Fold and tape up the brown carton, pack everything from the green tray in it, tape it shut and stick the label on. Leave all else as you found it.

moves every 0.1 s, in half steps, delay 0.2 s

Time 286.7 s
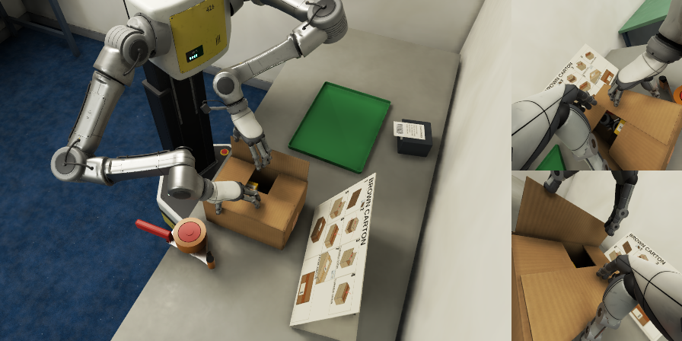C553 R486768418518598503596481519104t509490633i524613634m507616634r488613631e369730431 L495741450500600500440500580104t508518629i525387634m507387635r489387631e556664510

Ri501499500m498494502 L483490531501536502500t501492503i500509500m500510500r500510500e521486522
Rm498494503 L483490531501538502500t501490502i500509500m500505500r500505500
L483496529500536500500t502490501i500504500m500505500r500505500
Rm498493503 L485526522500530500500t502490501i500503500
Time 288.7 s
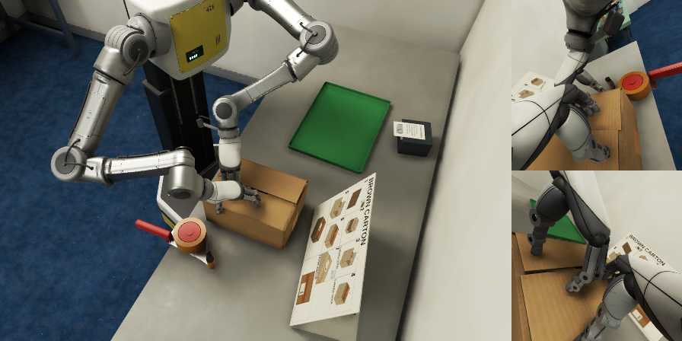C553 R486768419519598503596481520104t509490633i525612635m506614635r488613631e369730431 L479763442500600501490499599068t512490634i525407635m506407635r489406631e551682506

R497514497m499490503 Lm500498501
R494508496499500509500t500502501i499495501m499492502r500498500 L503518503t501497500i501499501
R483478483498496511500i499492501m500492501r500494500 Li501498501
R466448465496488514500t500501500i500490500m500488500r500492500 Lm500497501
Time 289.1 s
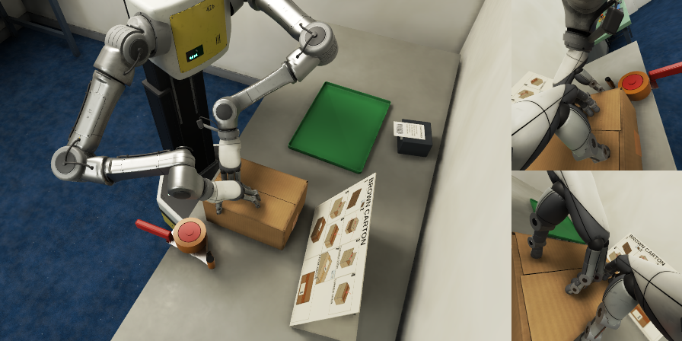C553 R486768419519598503596481520104t509490633i525612635m506614635r488613631e369730431 L479764441500600500490500599067t512490634i524407635m506408635r489406631e550682506

R443444452493478517500t500499500i500490500m501491499r500490500 Lt500497500
R420458448490470520500i500490500m500491500r500490500 Li501497500
R410474449490466520500i500490500m500490500r500490500 Lt500497500i501496500m500496501
R407482452490464520500i500495500m500490500r500490500
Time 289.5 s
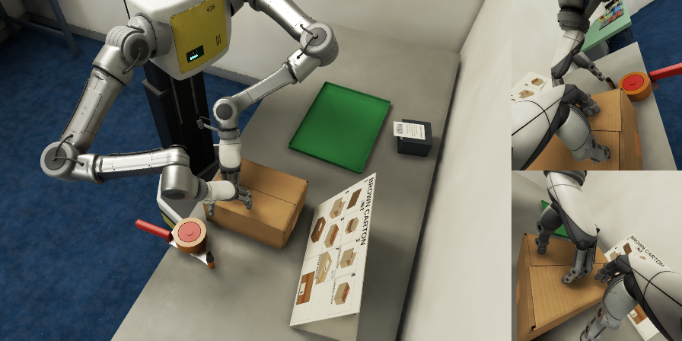C553 R478760412511599501595489529094t509491633i525600635m506603635r488604631e366718425 L479764441499600499489501599067t512491634i525408636m506408635r489406631e551683506

R409486454489462523500i500495500m500495500r500495500 Li501496500
R413490459489460523500i500496500m500495500r500495500 Lt500498500i501495500
R416508483489462523500t500511503i500495500m500498500r500496500
R415528511489462523500t501531504i499487499m500493499 L503518503502500499500m500496501
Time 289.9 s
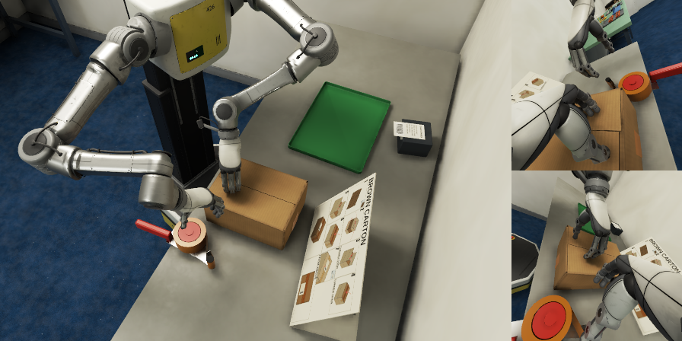C553 R458756401497600494584506554085t509490633i525591635m506592636r489592631e361703422 L479764441499600499489501599067t512491634i525408636m506407635r489406631e551683506

R416538532488460521500t500503500i501500500m500498500
R415544541488460521500t500496497i500504500 Lt500499500i501494499m501495501
R416550545491464522500t499493497
R417556546491464522500t501504499i500502500
